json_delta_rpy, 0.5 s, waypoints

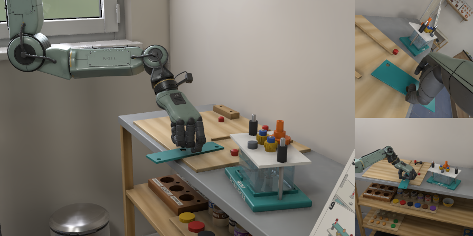R 437 -236 22, 1 -4 -100, 19 -98 4, 20, tips 22 29 128, 22 84 130, 8 52 89, -13 48 80. Camera 3 -1412 477, 31 91 -28, 94 -33 -1

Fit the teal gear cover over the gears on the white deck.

{"arm": {"position": {"x": 0.0, "y": 0.1, "z": -13.7}, "rotation": {"roll": 0.0, "pitch": -0.1, "yaw": 0.0}, "thumb": {"thumb_x": -0.1, "thumb_y": -0.9, "thumb_z": 0.0}, "index": {"index_x": -0.1, "index_y": -1.5, "index_z": 0.0}, "middle": {"middle_x": 0.0, "middle_y": -0.1, "middle_z": -0.4}, "ring": {"ring_x": 0.0, "ring_y": 0.0, "ring_z": 0.1}}}
